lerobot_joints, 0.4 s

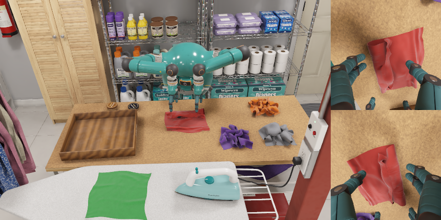R joints 137 59 -83 99 109 -93 -99, 506 -98 94, 3 -2 -100, -98 20 -3, 90, tips 0 -54 146, 12 53 146, -12 53 147. L joints 149 53 -100 94 -62 80 56, 516 53 94, 4 -1 -100, 98 -19 4, 90, tips 0 54 146, 12 -53 146, -12 -53 147. Torso joints 333. Base. Camera 1967 -32 1102, -81 -6 -58, -4 100 -5
{"right_j1.pos": 136.6, "right_j2.pos": 59.4, "right_j3.pos": -82.7, "right_j4.pos": 99.2, "right_j5.pos": 109.3, "right_j6.pos": -92.7, "right_j7.pos": -99.1, "right_grip.pos": 71, "right_thumb_x.pos": 0.0, "right_thumb_y.pos": -53.9, "right_thumb_z.pos": 145.7, "right_index_x.pos": 11.5, "right_index_y.pos": 52.9, "right_index_z.pos": 146.5, "right_middle_x.pos": -11.5, "right_middle_y.pos": 53.0, "right_middle_z.pos": 146.9, "left_j1.pos": 149.0, "left_j2.pos": 52.7, "left_j3.pos": -100.0, "left_j4.pos": 94.1, "left_j5.pos": -61.7, "left_j6.pos": 80.4, "left_j7.pos": 55.8, "left_grip.pos": 71, "left_thumb_x.pos": 0.0, "left_thumb_y.pos": 54.4, "left_thumb_z.pos": 146.0, "left_index_x.pos": 11.5, "left_index_y.pos": -53.1, "left_index_z.pos": 146.4, "left_middle_x.pos": -11.5, "left_middle_y.pos": -52.6, "left_middle_z.pos": 146.8, "t1.pos": 332.9, "forward.pos": 0.0, "left.pos": 0.0, "turn_left.pos": 0.0}

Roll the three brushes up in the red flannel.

{"right_j1.pos": 135.7, "right_j2.pos": 60.0, "right_j3.pos": -81.0, "right_j4.pos": 103.1, "right_j5.pos": 106.5, "right_j6.pos": -91.4, "right_j7.pos": -106.4, "right_grip.pos": 71, "right_thumb_x.pos": 0.0, "right_thumb_y.pos": -54.1, "right_thumb_z.pos": 145.7, "right_index_x.pos": 11.5, "right_index_y.pos": 53.2, "right_index_z.pos": 147.2, "right_middle_x.pos": -11.5, "right_middle_y.pos": 53.4, "right_middle_z.pos": 146.9, "left_j1.pos": 151.0, "left_j2.pos": 53.6, "left_j3.pos": -101.8, "left_j4.pos": 98.0, "left_j5.pos": -63.5, "left_j6.pos": 78.1, "left_j7.pos": 69.2, "left_grip.pos": 72, "left_thumb_x.pos": 0.0, "left_thumb_y.pos": 54.6, "left_thumb_z.pos": 146.0, "left_index_x.pos": 11.5, "left_index_y.pos": -53.2, "left_index_z.pos": 147.1, "left_middle_x.pos": -11.5, "left_middle_y.pos": -52.9, "left_middle_z.pos": 146.8, "t1.pos": 332.9, "forward.pos": 0.0, "left.pos": -0.1, "turn_left.pos": 0.0}
